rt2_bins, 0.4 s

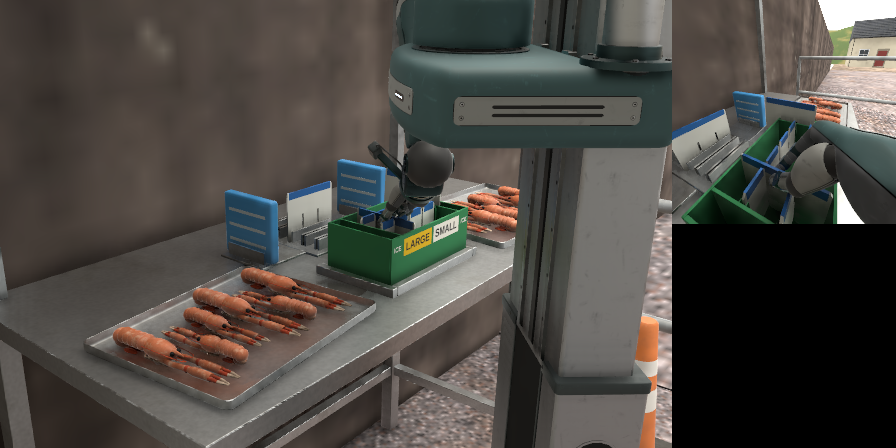R 115 -385 103, 51 -40 -77, -61 -79 1, 0, tips 15 39 125, 17 53 125, 6 44 70. Base. Camera 247 893 522, -3 -95 -32, -100 3 0

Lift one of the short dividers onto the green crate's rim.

0 128 128 145 128 128 128 254 128 128 128 128 128 128 128 128 126 128 128 128
